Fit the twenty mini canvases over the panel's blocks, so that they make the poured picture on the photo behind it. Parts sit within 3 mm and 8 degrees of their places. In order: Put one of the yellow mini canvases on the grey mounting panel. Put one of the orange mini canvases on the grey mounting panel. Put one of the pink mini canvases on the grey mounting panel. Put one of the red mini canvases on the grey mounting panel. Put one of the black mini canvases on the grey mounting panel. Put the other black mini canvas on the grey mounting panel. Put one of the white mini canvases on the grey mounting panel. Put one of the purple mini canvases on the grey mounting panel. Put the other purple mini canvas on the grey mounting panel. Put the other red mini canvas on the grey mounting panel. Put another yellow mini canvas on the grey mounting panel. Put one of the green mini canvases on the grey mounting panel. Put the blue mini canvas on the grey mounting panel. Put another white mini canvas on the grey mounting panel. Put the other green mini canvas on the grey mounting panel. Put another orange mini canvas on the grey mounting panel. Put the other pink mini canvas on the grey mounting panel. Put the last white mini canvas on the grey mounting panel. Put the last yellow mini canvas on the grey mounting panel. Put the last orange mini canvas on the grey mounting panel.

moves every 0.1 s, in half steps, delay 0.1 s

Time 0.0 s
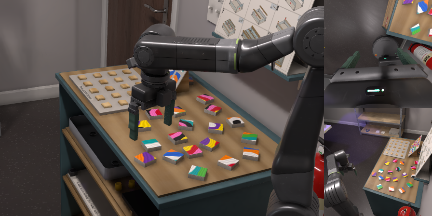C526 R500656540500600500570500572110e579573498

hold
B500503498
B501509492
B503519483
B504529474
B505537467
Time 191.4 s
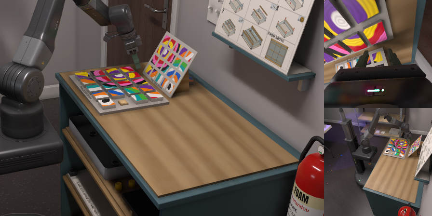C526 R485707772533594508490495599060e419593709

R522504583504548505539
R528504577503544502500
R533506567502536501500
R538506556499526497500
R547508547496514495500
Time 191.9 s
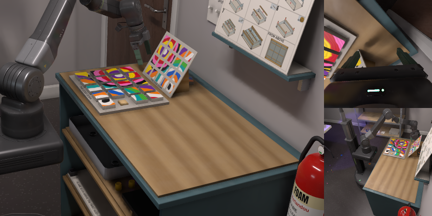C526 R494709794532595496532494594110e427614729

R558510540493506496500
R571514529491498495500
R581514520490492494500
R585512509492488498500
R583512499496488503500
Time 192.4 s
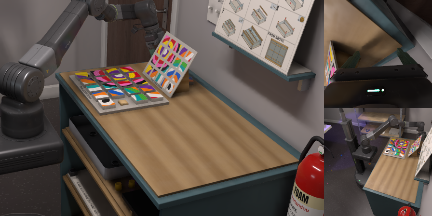C526 R512712802535593488531500595110e435632738

R575508485502490508500
R563506474507492513500
R543500469512498516500
R527498469513504519500
R514494471513506519500
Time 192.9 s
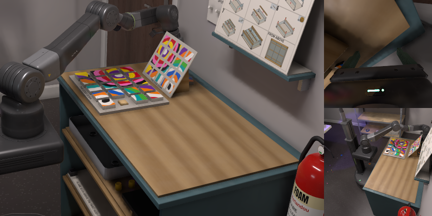C526 R529715797524597495525499597110e448645736

R508498474511508518500
R503496474512510516500
R501498473512510516500
R502496469509510517500
R502500467508512518500
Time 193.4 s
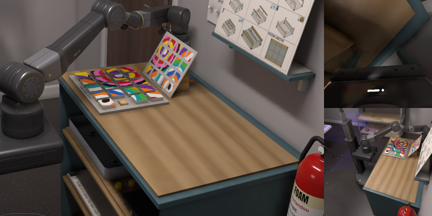C526 R531714790508600504534493594110e454641730

R503500463507514520500
R501500457504514521500
R506500453503516520500
R510500450502520517500
R513500452501526514500
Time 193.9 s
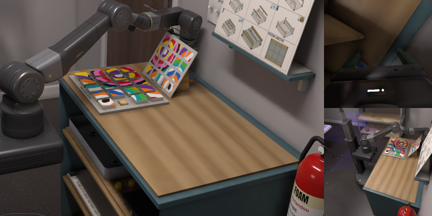C526 R532715779491599509548496588110e461640723

R513500457500530509500
R512500466495530504500
R513498473495530502500
R510500478494530499500
R509500480494530499500
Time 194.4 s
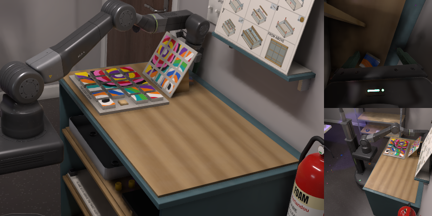C526 R536715769488599510571502570110e465637717

R510496483495530497500
R512496484495530497500
R511496485495530497500
R511498485493530496500
R511496485494530494500
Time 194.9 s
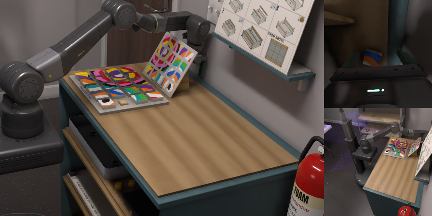C526 R539715765493599507588503547110e465635716

R507496488496526495500
R505498491497514496500
hold
R498498499500500500500
hold
hold
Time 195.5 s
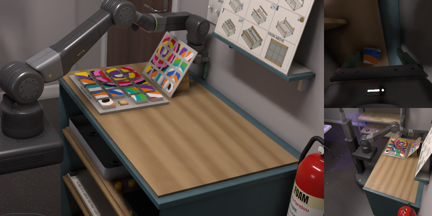C526 R541715763497600505595502533110e464634715

R497500496
R498500495498500499500
R500502491497502498500
R501504489495504497500
R502504488495504497500
R502504488495502497500
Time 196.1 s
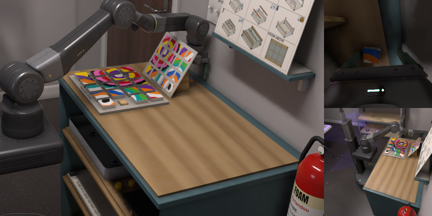C526 R541716762498600502595501531110e464634716

R503504490496502495500
R502502492497504496460
R501500494498502499460
R500498496498500499460
R499498497
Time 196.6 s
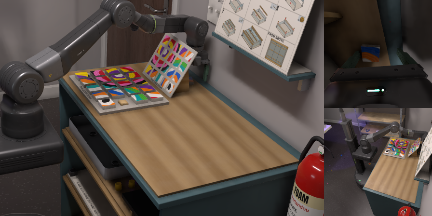C526 R542717760500600499596500529110e464634716

R498498499500500500460
R499498497500500500462
hold
hold
hold
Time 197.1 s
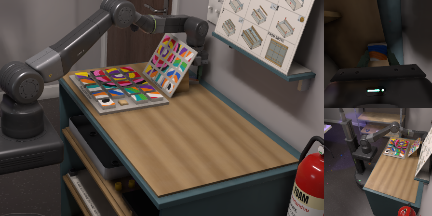C526 R542717760501600498596500529049e464634716

R495492504505492503500
R493488512510482506500
R492488514515476506500
R493492517517474507500
R492494518519472506500
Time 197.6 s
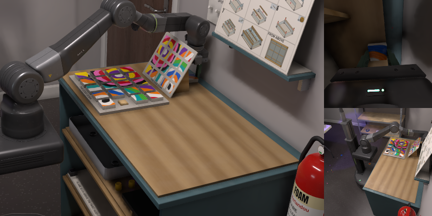C526 R541715763496600507591501542049e464633715

R488494521521470507500
R488492521522470506500
R488492521522472506500
R488492521523472504500
R487492523524472502500
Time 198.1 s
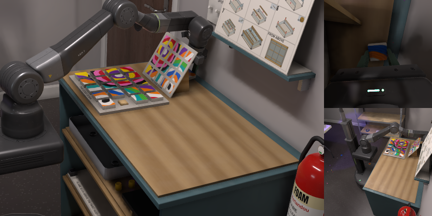C526 R538714769486596524576495565049e466633713

R484490525526472503500
R479490529528474504500
R472492537529476505500
R469492547529478505500
R467492555520484502500
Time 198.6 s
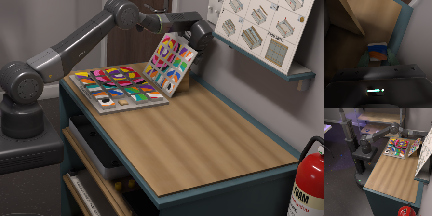C526 R533712778475587543558478579049e468633711

R467496562505492496500
R474500559492496486500
R481504549482496479500
R488502542479500477500
R492502535478502478500
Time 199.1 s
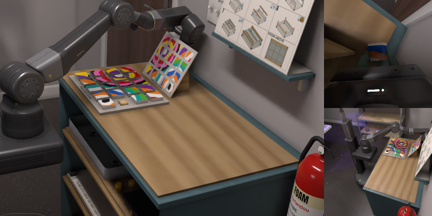C526 R526712795483592536549476584049e461637721

R494504531477502476500
R493504528478504474500
R492500526480504475500
R493498521481504476500
R491498520482504474500
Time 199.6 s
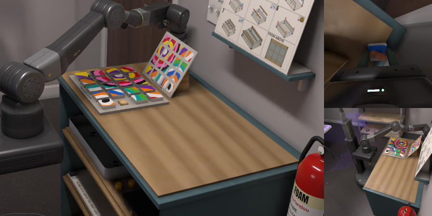C526 R525713802504598518547482587049e454641730

R488496521481504469500
R477490521478506462500
R459484516476508461500
R432474494480514470500
R410470468486518483500
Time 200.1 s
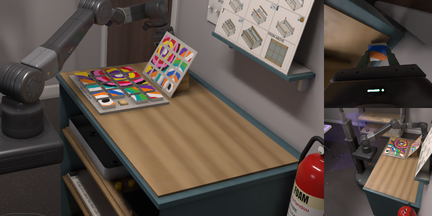C526 R515710807536593494549486586049e437637739

R405470444497522501500
R407476429506526517500
R412482421513532526500
R416484416517534528500
R430486412516538525500
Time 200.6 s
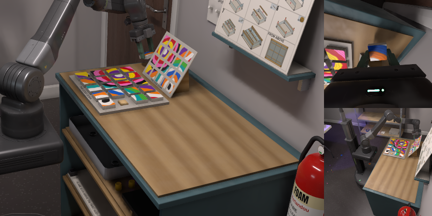C526 R492705791526596492568488572049e427615729

R445490410513542521500
R460494404512548516500
R471496397509554512500
R478500391506558510500
R484502390504560509500
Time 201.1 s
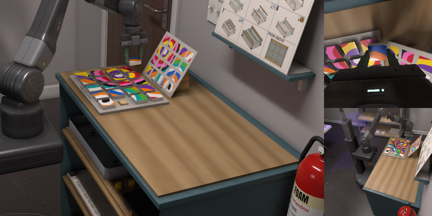C526 R480703765509600497594493534049e423596711

R488502390503560506500
R490502391503560504500
R490502391503560504500
R492502392503560504500
R492502392501560503500
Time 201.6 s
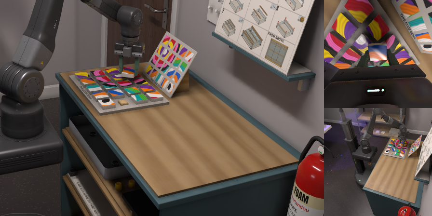C526 R476705732501600498595498470049e421585691

R491504394501560503500
R493504395500560500500
R494504396500558500500
R493502407500554500500
R493502418499548502500
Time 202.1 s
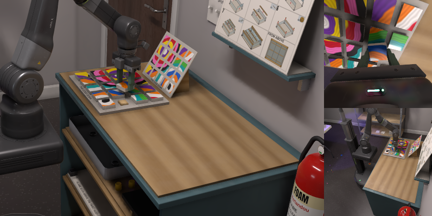C526 R474706706499600499568500427049e418580679

R495502435500538500500
R496502450500530500500
R497500473500516500500
hold
R500500500
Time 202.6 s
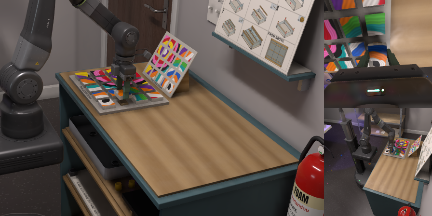C526 R473706693498600500546500411049e417578672

hold
hold
hold
R499500502
hold
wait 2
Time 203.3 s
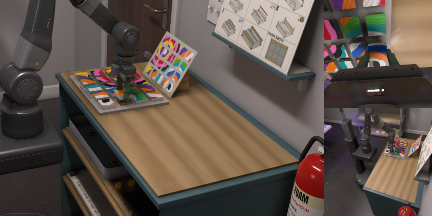C526 R473707693499600500546500411049e417578672

R500514500
R502526501
R501528498
R499522497499502497500
R498516499
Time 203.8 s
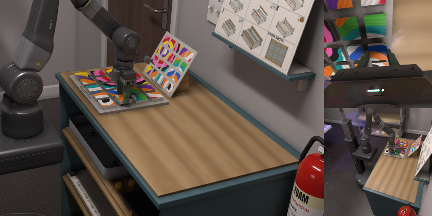C526 R474712693499600499546500411049e420580675

R497512501500500500510
R498508499500498500507
R500502500500500500500
hold
hold
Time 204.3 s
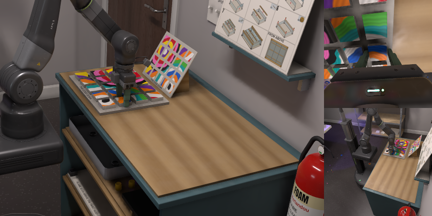C526 R474714693499600499545500411056e422581676

R499500497
hold
hold
hold
R498476499
R497452501
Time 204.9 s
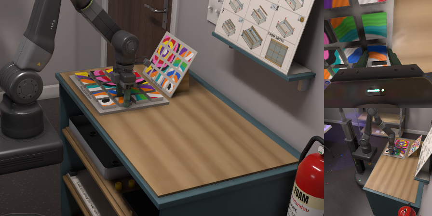C526 R474714693499600499545499411056e423581676

R496434507
R494424515500500500524
R491410525
R490402531
R490408531501498498500
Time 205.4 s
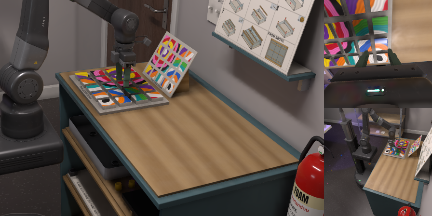C526 R472693698500600499545499411060e410576668

R490422531
R490440531502500501500
R491458529
R495480518
hold
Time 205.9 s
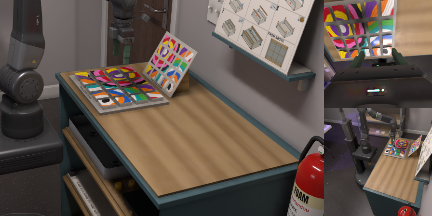C526 R470675706500600500546500411080e400574662

hold
R499500497
hold
hold
hold
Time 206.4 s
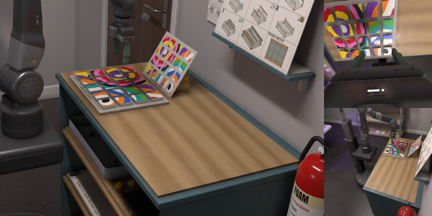C526 R470675706500600500546500411080e400574662

hold
hold
hold
hold
hold
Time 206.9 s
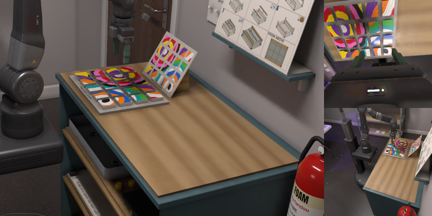C526 R470675706500600500546500411080e400574662

done
